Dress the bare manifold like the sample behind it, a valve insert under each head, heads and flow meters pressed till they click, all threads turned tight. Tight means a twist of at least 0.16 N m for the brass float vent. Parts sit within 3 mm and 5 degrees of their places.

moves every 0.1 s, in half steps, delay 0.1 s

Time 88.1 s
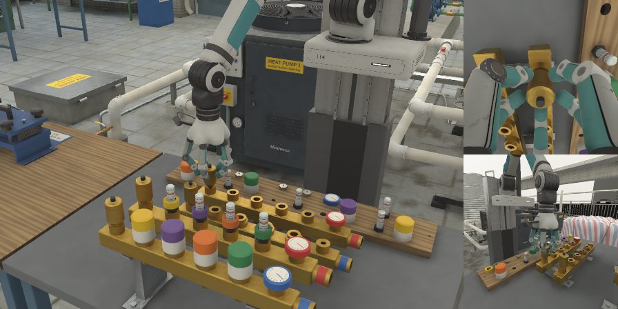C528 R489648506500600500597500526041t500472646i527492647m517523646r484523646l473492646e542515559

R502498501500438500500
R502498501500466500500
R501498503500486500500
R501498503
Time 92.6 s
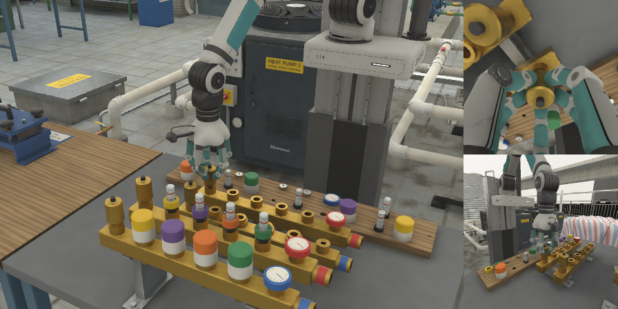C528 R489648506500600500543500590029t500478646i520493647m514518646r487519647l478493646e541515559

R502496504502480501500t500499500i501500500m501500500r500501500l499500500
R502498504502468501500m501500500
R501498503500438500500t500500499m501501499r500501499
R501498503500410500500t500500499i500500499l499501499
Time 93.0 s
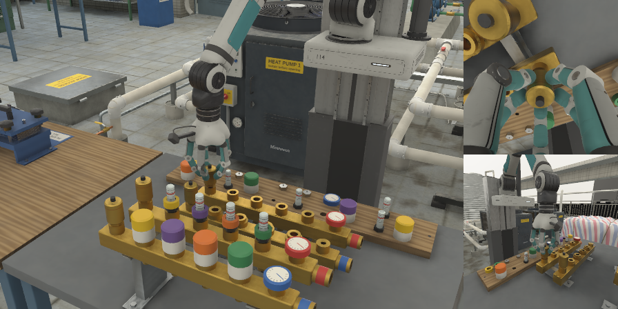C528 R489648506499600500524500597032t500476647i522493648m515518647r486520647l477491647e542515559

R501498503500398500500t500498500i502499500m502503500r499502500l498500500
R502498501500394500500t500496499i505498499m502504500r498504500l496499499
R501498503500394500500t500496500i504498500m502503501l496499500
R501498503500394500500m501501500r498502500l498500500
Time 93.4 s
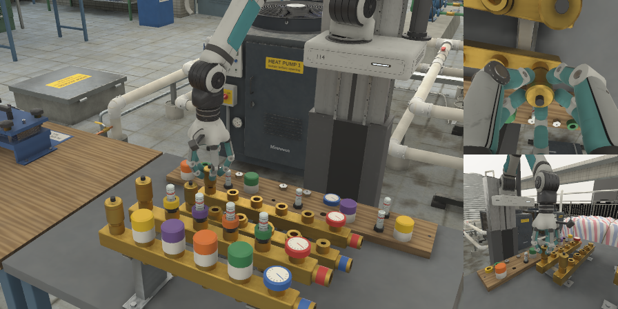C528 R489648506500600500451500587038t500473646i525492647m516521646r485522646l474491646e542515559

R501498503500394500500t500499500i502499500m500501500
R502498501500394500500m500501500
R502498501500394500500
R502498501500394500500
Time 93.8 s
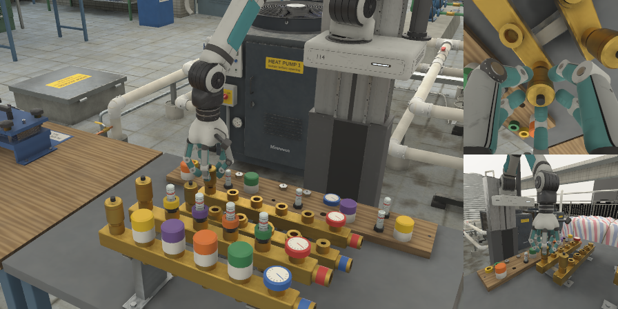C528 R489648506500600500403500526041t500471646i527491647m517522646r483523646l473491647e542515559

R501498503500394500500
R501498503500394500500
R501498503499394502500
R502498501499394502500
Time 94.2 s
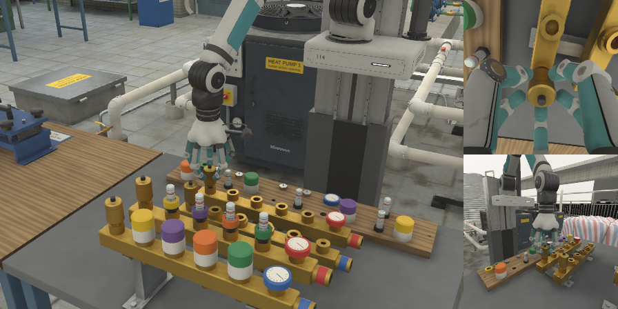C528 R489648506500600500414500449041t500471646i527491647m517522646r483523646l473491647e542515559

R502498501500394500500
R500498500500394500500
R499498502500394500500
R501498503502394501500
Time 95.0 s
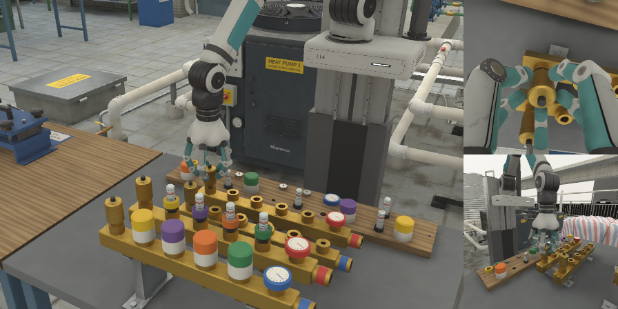C528 R489648506500600500552500415041t500471646i527491647m517522646r483523646l473491647e542515559

R501498503500394500500
R501498503499394502500
R502498501499394502500
R502498501500394500500
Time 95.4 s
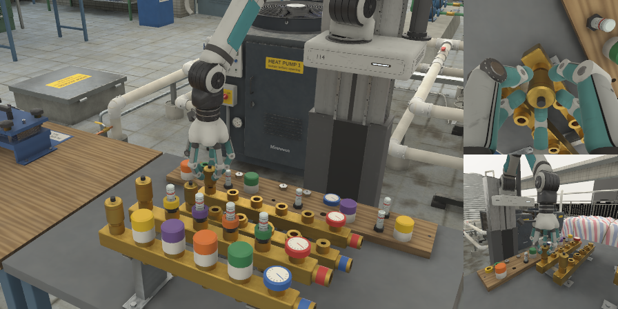C528 R489648506499600500597501477041t500471646i527491647m517522646r483523646l473491647e542515559

R502498501500394500500
R501498503500412500500
R501498503500438500500
R501498503500464500500
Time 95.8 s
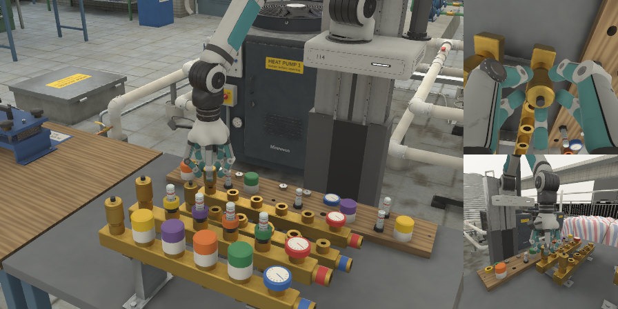C528 R489648506500600500589500545041t500471646i527491647m517522646r483523646l473491647e542515559

hold
hold
R502498501500506500500i499500500
R502498501500512500500t500503500i496501500m498497500r502497500l504501500
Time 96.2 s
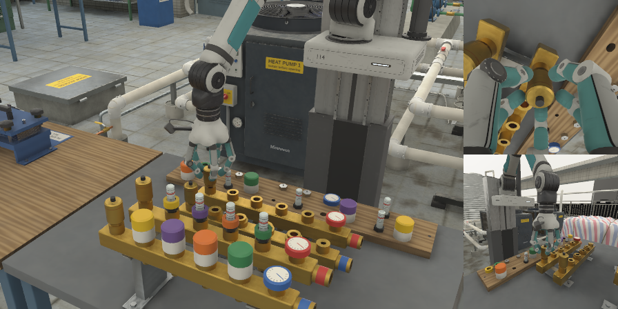C528 R489648506500600500584500554041t500471646i527491647m517522646r483523646l473491647e542515559

R501498503500518500500t500504500i495501500m497497500r503496500l505501500
R501498503500530500500i495502500m497497500
R501498503500560500500t500504500i495502500m497496500r503496500l505502500
R502500501500590500500t500504500i495502500m497496500r503496500l501500500
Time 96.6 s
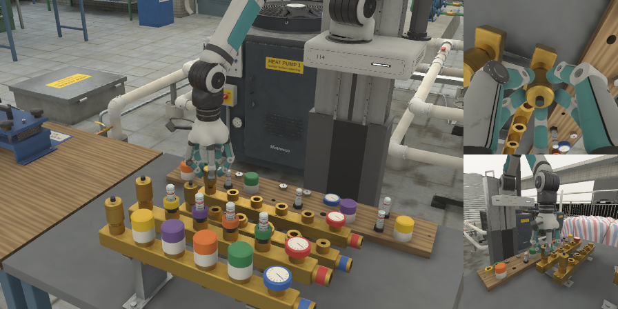C528 R489648506500600500593500536033t500475646i523493647m514520646r486520647l476492647e542515559

R501500503500602500500t500504500i495502500m497496500r500499500
R499498502500606500500t500501499i496501498m498498498r501496498l505501498
R499500502500606500500t500504497i492503495m495494495r505491495l511503495
R500500500499606502500t500508495i488504492m492489492r508486492l516505492
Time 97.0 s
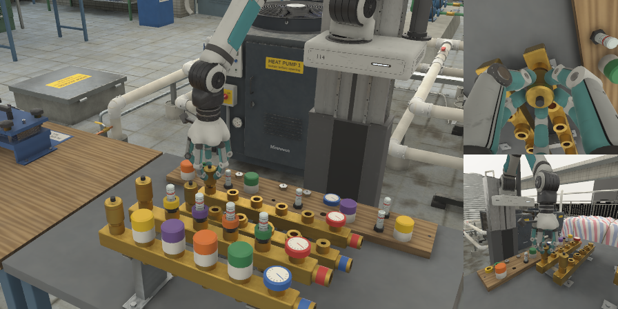C528 R489648507500600501593500462031t500477646i520493647m514518647r487520647l477493647e541515559

R499498502499606502500i487505492m491489493r508486492
R499498502500606500500i487505493l514505493
R499496502498606499500
R499496502498606499500t500507497
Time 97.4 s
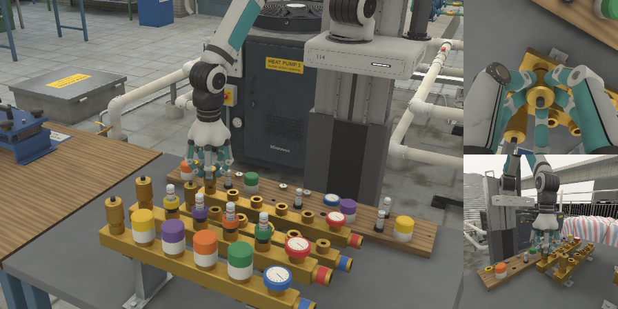C528 R489649506500600500538500408029t500478645i520493646m513517646r488519646l478493646e542515559

R498496503500608500500l513506493
R498496503500608500500
R498496503500606500500
R498496503500606500500
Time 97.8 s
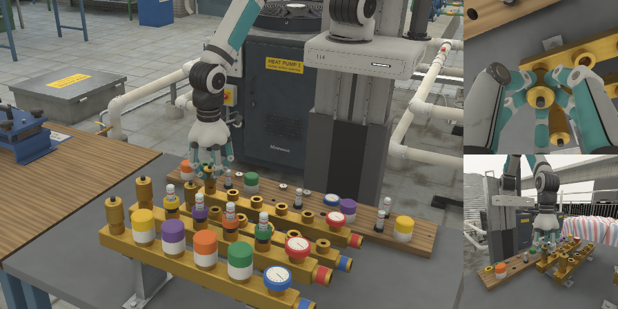C528 R489649506500600500461500408029t500478645i520493646m514517646r488520646l478493646e542515559

R498496503500606500500
R498496503500606500500m490490494r506486493
R499496504500606500500
R499496504500606500500
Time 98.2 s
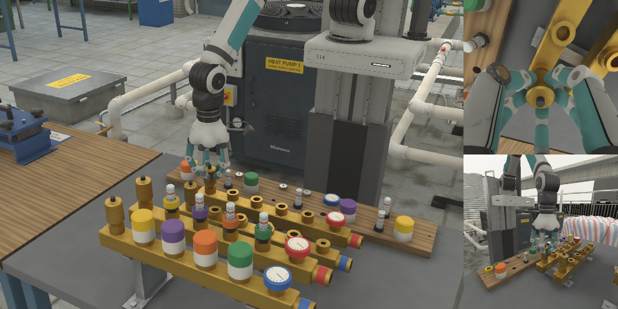C528 R489649506500600500407500463029t500478646i520493646m514517646r488519646l478493646e542515559

R499496504500606500500
R499496504500606500500
R499498504500606500500
R499498504500606500500
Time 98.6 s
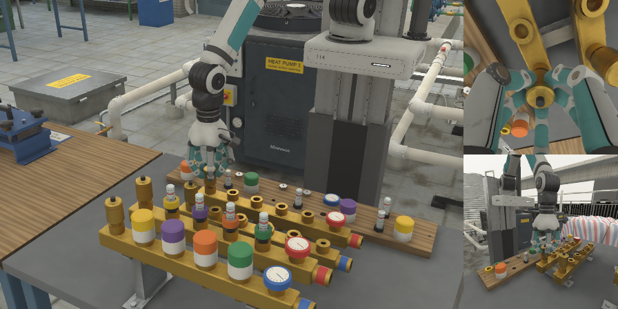C528 R489649506500600500409500540028t500478646i520493646m513517646r488519646l478493646e541515559

R501496506500606500500
R501496506500606500500
R501498506500606500500
R502496504500608500500i488507493m490491493r505486493
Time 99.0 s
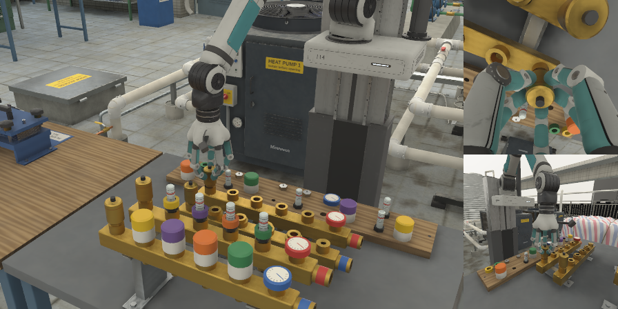C528 R489649506500600500464500593028t500478646i520493646m513517646r487519646l478493646e541515559

R502496504500606500500
R501496503500588500500
R501496503500562500500
R501496503500536500500l513508493
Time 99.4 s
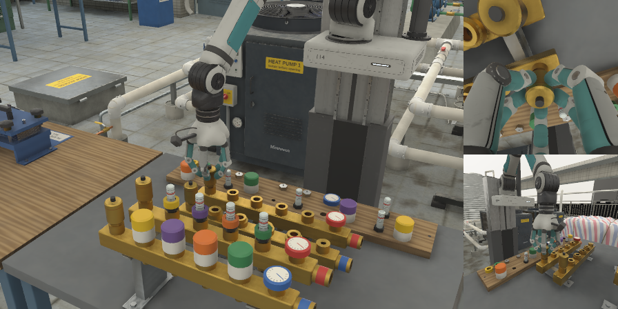C528 R489649506500600500533500594028t500478646i520494646m512517646r487518646l478492646e541515559

hold
hold
hold
hold
Ri488505493r507487493l513509493
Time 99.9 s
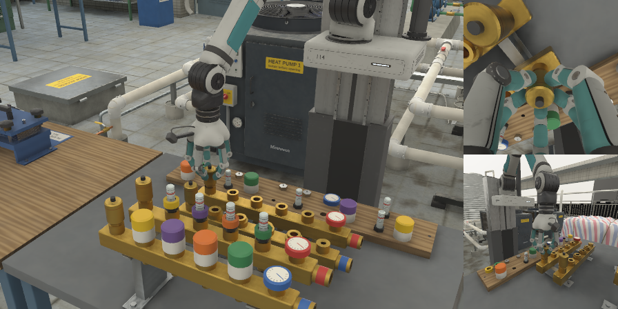C528 R489649506500600500543500591028t500478646i520494646m512517646r486519646l478492647e541515559

R502494504
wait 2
R502494504500496500500t500505498i492503496m494494496r505491496l508506496
R502494504500490500500t500501499i498501499m499498499r501498499l502501499
R502494504500482500500t500499500i501500500m501500500r500501500l499500500
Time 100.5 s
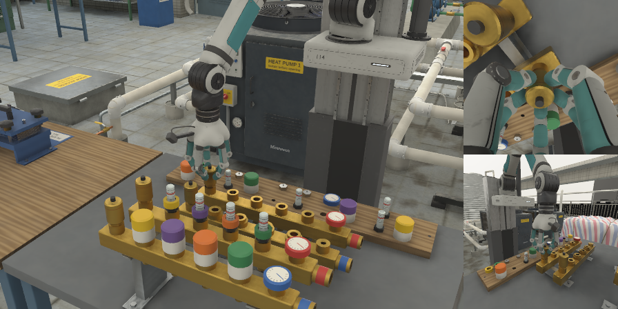C528 R489649506500600500541500591029t500477646i520493646m512518646r486519647l477492647e541515559

R501496503500470500500m501501500
R501496503500440500500t500500499i501500500r500501500
R502498501500410500500t500499500m501501500r499501500l500501500
R502498501500396500500t500497500i503498500m502503500r498503500l497500500
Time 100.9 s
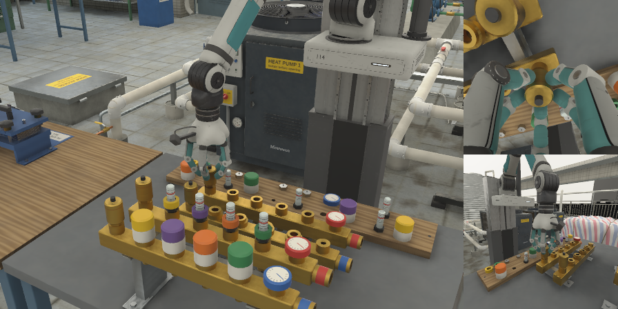C528 R489648507500600500507500600032t500475646i522493646m513519646r486520647l476491647e541515559

R502500504499394502500t500497500l497500500
R501498503499394502500i503498499l498499499
R502498501500394500500t500500499i503499500m501502500
R502498501500394500500t500501500
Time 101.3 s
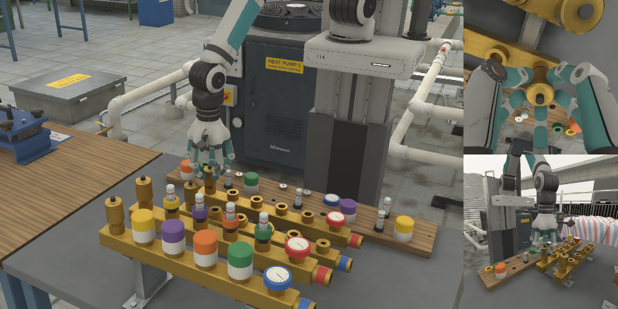C528 R489648507500600500434500575038t500472646i525492646m515521646r484522647l473491647e542515559

R501500503500394500500t500500501m501501500l499500500
R501498503500394500500m501501500
R501498503500394500500
R500498500500394500500t500499500
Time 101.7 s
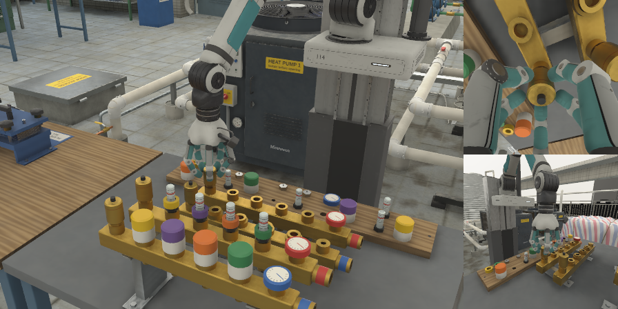C528 R489648507500600500400500506039t500472647i526491646m516522646r484523647l473491646e541515559

R500498500500394500500
R502498501499394502500
R501498503499394502500
R501498503500394500500
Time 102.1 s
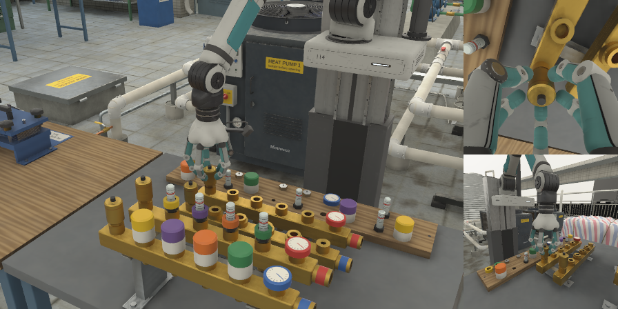C528 R489648506500600500426500433040t500471647i526491646m516523646r484523647l473491646e541515559

R501498503502394501500
R502498501502394501500
R502498501500394500500
R501498503500394500500
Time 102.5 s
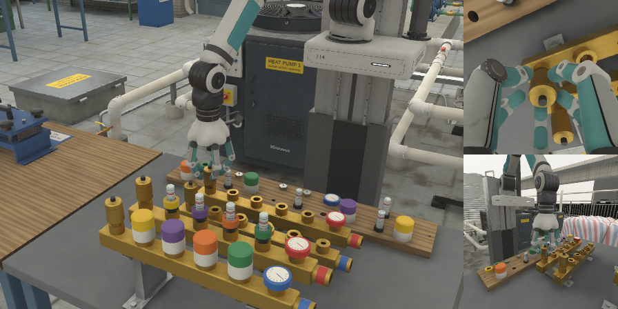C528 R489648506500600500496500400040t500471647i526491646m516523646r484523647l473491646e542515559

R501498503500396500500
R502498501500394500500
R502498501500394500500
R501498503499394502500
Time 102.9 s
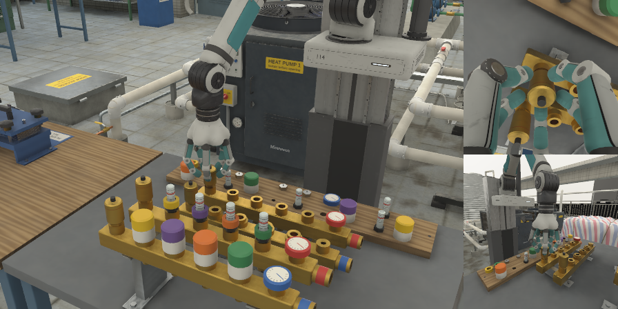C528 R489648506500600500568500427040t500471647i526491646m516523646r484523647l473491646e541515559

R501498503499394502500
R501498503500394500500
R502498501500394500500
R502498501500396500500
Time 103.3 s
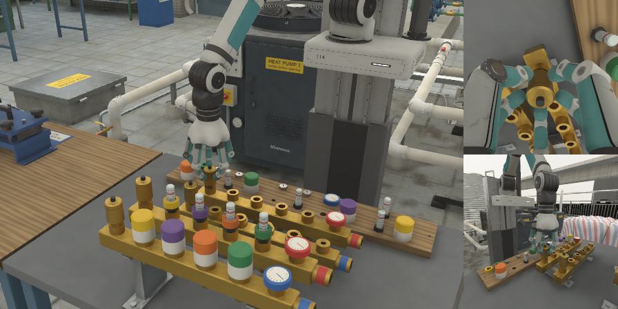C528 R489648507500600500600500497040t500471647i526491646m516523646r484523647l473491646e541515559

R501498503500412500500
R501498503500438500500
R501498503499466502500
R502498501499486502500
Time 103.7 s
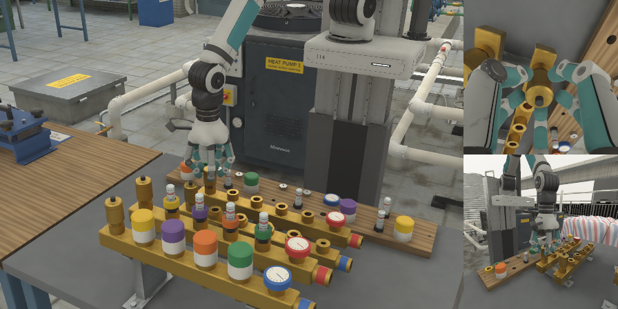C528 R489648507500600500586500551040t500471647i526491646m516523646r484523647l473491646e542515559

hold
hold
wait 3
R501500503
hold
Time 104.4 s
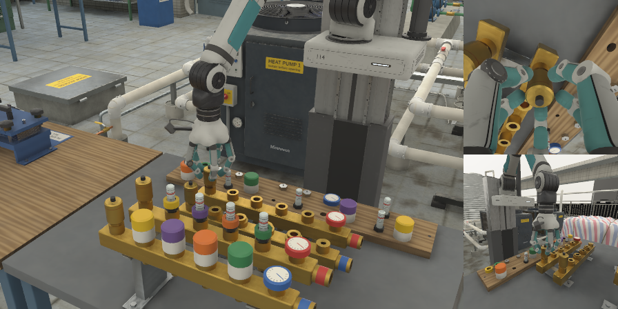C528 R489648506499600500584501554040t500471647i526491646m516523646r484523647l473491646e542515559

hold
R499498502500506500500t500501500r501499500
R502498501500512500500t500504500i497501500m498497500r503496500l504501500
R502498501500518500500t500505500i496502500l504502500
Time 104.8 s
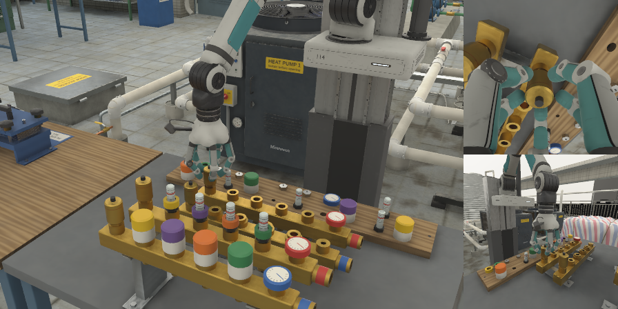C528 R489649507499600500586500551040t500472647i526491646m516523646r484522647l473491646e541515559

R502498501500528500500t500505500m498497500r503495500l504502500
R501498503500558500500t500505500i496502500m498497500r503495499l505502500
R501498503500590500500t500503500i496501500m498497500r500499499l501500500
R499498502500604500500t500500499i496501500m498497500
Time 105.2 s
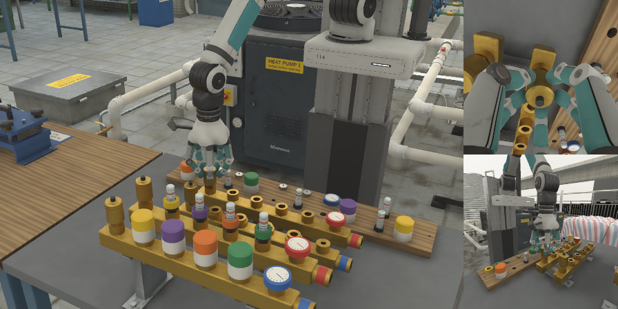C528 R489649506499600500598501520031t500477647i522493647m514519646r487520648l476493647e542515559

R499500502498606499500t500503498i498500499m499499499r502496498l503500498
R501500503498606499500t500509496i491503495m494493495r508488494l512503495
R501498503500606500500t500514494i484506491m489486491r512482490l519506491
R501498503500606500500t500515492i480507488m487483488r514479487l522507488
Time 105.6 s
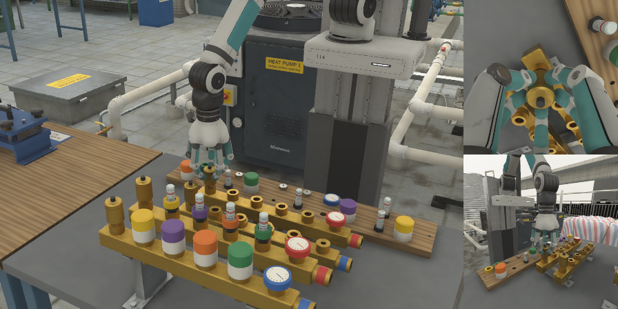C528 R489649507500600500583500444029t500479646i520493646m514518646r487520647l478493646e541515559

R501498503500606500500
R501496503500606500500r512479487l520506489
R499496502500606500500t500514493m486484489
R499496502498606499500
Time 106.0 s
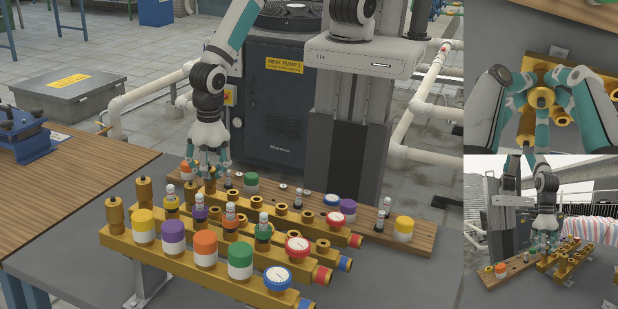C528 R489649506499600500519500402028t500480646i520493646m514517646r488520647l479494646e542515559

R499496502498606499500
R499496502500606500500
R498496503500606500500
R498496503500606500500i481508489r511478487
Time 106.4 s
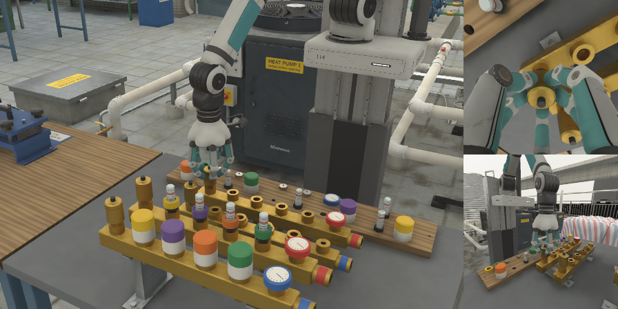C528 R489649506500600500444500417028t500479646i520493646m515517646r489520647l479494646e542515559

R498496503498606499500
R498496503498606499500
R498496503500608500500
R498498503500608500500
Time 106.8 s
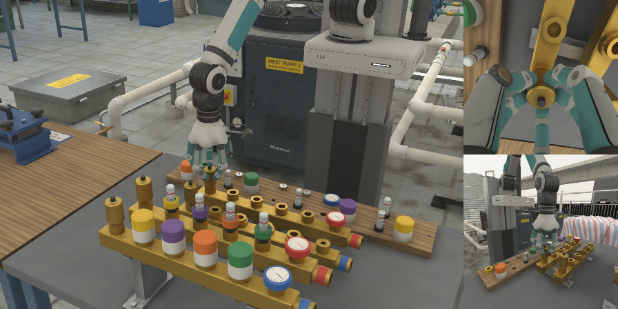C528 R489649506500600500402500482028t500479646i520493646m515517646r489519647l479493646e541515559

R497496505500606500500i481509488m485486489r510479487
R498496506500606500500
R498498506500606500500
R498496506500606500500
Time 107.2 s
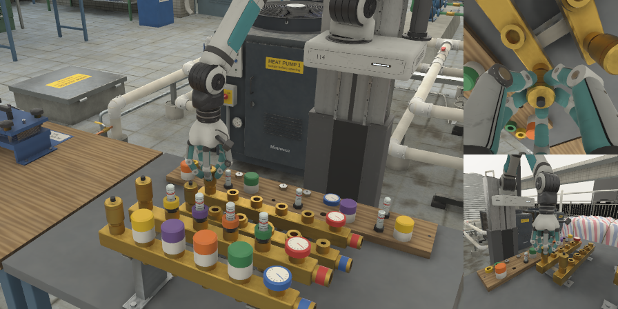C528 R489649506500600500418500558028t500479646i520493646m514517646r488519647l479493646e541515559

R498496506500606500500
R498498506500606500500t501515492i482511489r509478488
R498496506500608500500
R498496506500608500500t501516492i485516489m480491490r504475488l521498490
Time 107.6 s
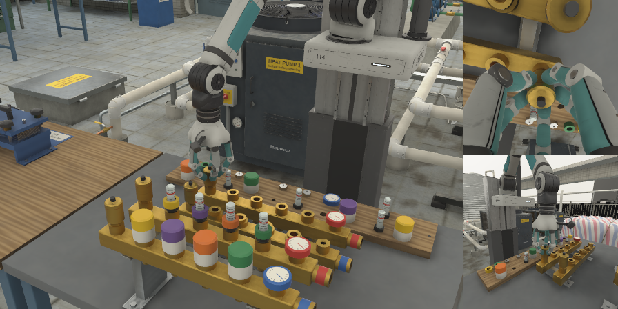C528 R489649506500600500483500598028t500479646i517487645m518512645r493522646l478499646e541516559

R501498503500478500500t501516492i488521490m477496491r500473488l523492490
Rt501516491i491524490m476499491r496472488l525485489
R503498502500452500500t501516491i491522491m479498492r498472488l527485488
Rt501517490i489515491m485495492r503473486l529490486
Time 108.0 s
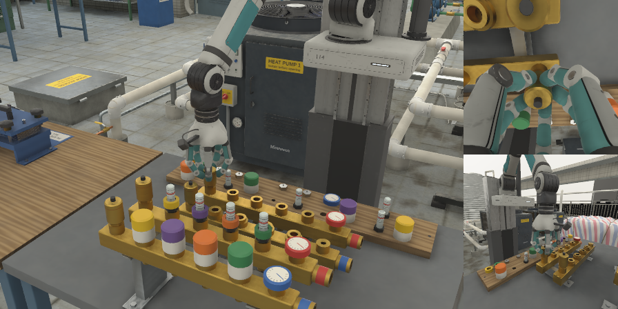C528 R488649506500600500484500599026t500477647i518496645m511515645r489520647l474497647e541516559

Rt501518490i489502494m490493494r505476487
R507500497500504500500t501520490i491492498m493492495r504478488l528495486
R507500497502516501500t501520490i491490498m497491496
R507500497501526503500t501520489i490490498l527496486
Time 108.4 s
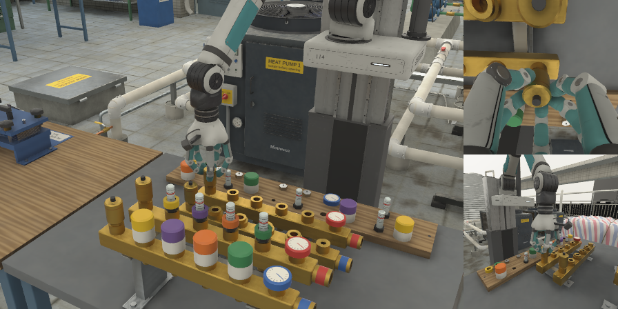C528 R488649507501600500485500599026t500475648i517505643m506517644r489517646l476495647e541516559

R505500496499520502500i489490497m496493496r503480489
R503500495500508500500i487490496r503481490l527495486
hold
Rt501522488i486489495m495495497r502482491
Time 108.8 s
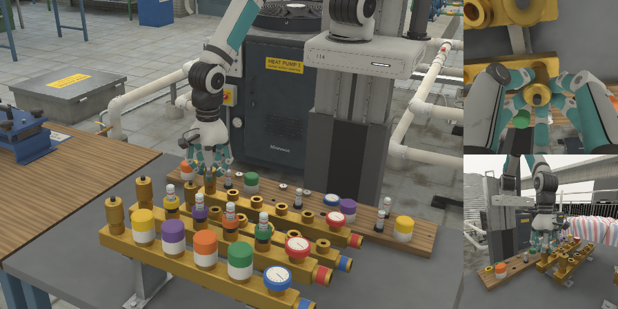C528 R489649507500600500496500600026t500474648i519503644m509516644r490516646l476496647e541516559

R503500495500508500500t501525486i482489493m493492495r505479488l533496481
R503500495500538500500t500527484i478489490m491490493r507477486l536497478
R503500495498564499500t500528484m491489493r507476486
R502500494498566499500t501528483i477490489m490491493r505476486l535494479
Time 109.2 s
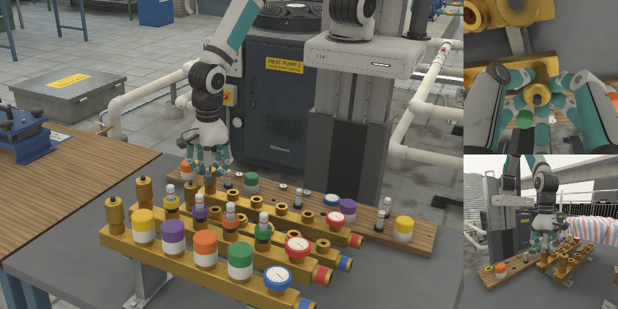C528 R489649507500600501514499599025t500475647i519500644m511514644r493517645l477499646e541515559

R502500494500552500500t501528483i476493488m488493493r501475486l535489479
R502500494500528500500t501528483i476496488m487495494r499475487l535485479
R500500493498512499500t501528483m486497494r497474488l535482479
hold
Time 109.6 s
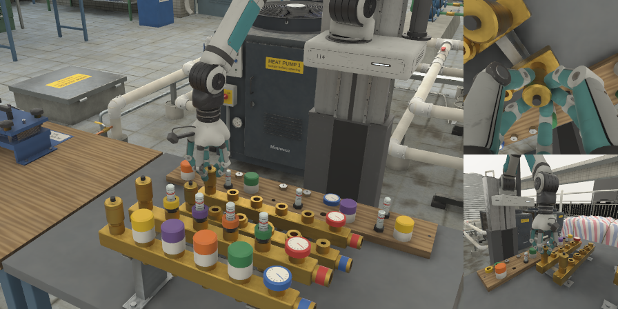C528 R489649507500600501541500591025t500475647i519495645m513512644r496518645l477504645e541516559

Rt501528483i478499489m486498495r496473488l536481479
R503498492500506500500
R503498492500520500500t501529482m487498495r495473487
R500500493498530499500t501529482m491494495r496473487
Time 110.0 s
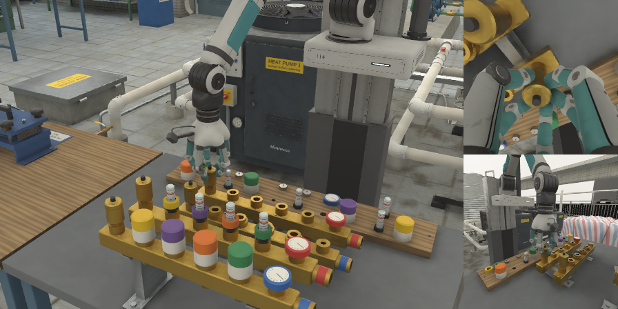C528 R489649507500600501544500590025t500475647i519494645m509515644r495518645l477504645e541515559

R500500493498522499500t501529482i477501488m492494495r496474488l535480480
hold
hold
R500498500500500500500t501529482i477504488m491493495r495474488
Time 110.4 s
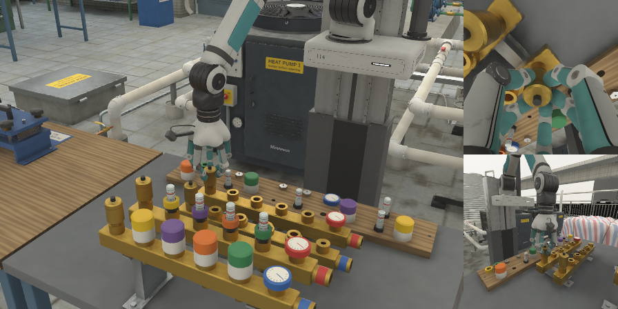C528 R489649507500600501554500584025t500475647i519492645m510515644r495518645l478505645e541516559

hold
hold
hold
R500498503500500500500t501529482i477505487m492493494r495474488
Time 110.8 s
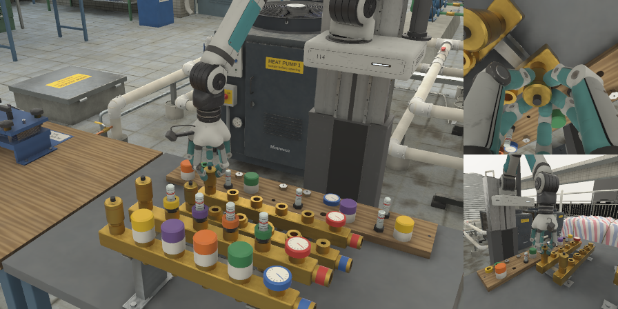C528 R489649507499600501553500585025t500475647i519492645m510515645r495517645l478504645e542515559

hold
Rt501529482m493492495l534480481
hold
Rt501527484i479505489m494493496r498477489l533484482
R499498497498504499500t500513494i490502496m497497498r501490496l517496493
R499500494498506499500t500500499i499500500m500501500r500501500l500501500
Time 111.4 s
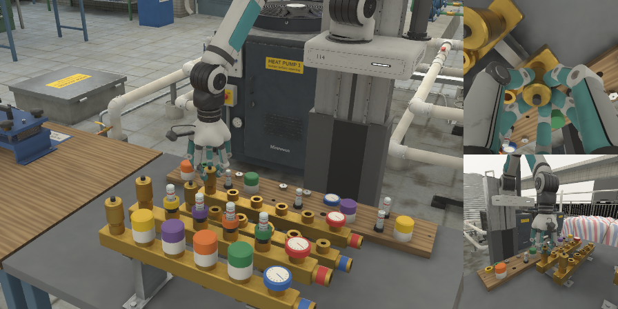C528 R489649507499600501552500586025t500475647i519492645m510515645r495517645l478504645e542515559

R497500493498506499500t500499500i500499500l499500500
R499500494t500499500i500499500r498499500l499498500
R501500496498504499500t500499500i500499499m500500499r498499499
Rt500498500i501499500m501500499r497499500l499497500
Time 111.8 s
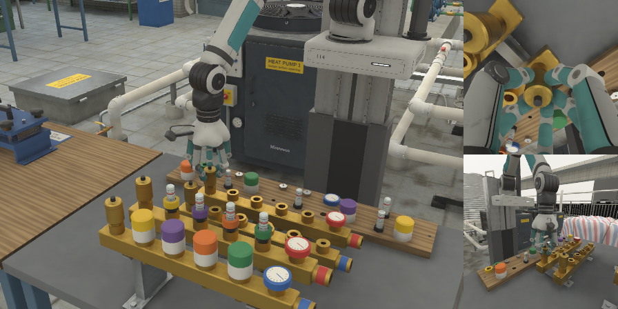C528 R489649507500600501554500584030t500474647i521492646m511517646r495521646l475505645e541516559

Rt500495500i505498500m503504499r493502500l495494500
Rt500497499i507498500m505506500r491505500l494493500
R500486500i506499500m506507501r488503500l496489501
R501470503i504500501m504504502r491502501l499492502
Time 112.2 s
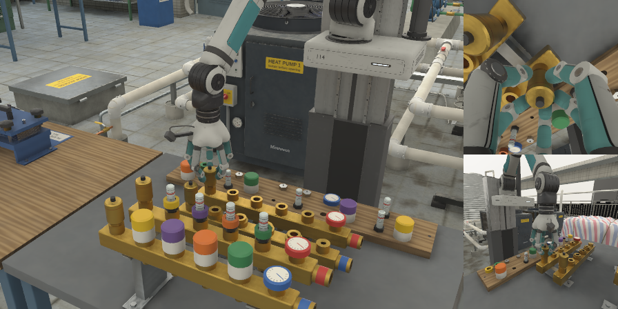C528 R489649506500600500555500583040t500470647i526490646m515521645r488524645l471499645e542515559

R502460504t500501500m501501501r496499501l501494501
R502460504500498500500
R502472501500468500500
R500488500500426500500
